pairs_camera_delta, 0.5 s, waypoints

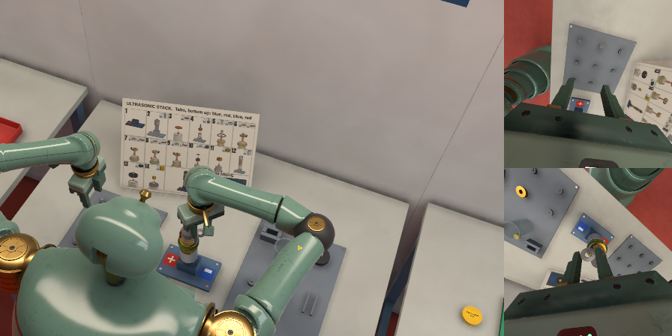R -136 166 1622, -9 61 79, -88 32 -35, 26. L -438 76 1688, -7 60 79, 35 -73 59, 50. Base. Camera 1641, 7 -60 -79

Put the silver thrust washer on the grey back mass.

R: position x=-33 y=-20 z=+8 rotation rx=-0.1 ry=-0.4 rz=+0.3 grip=-4 | L: rotation rx=+0.1 ry=+0.3 rz=-0.3 | base forward=+0 left=+0 turn_left=+0.0
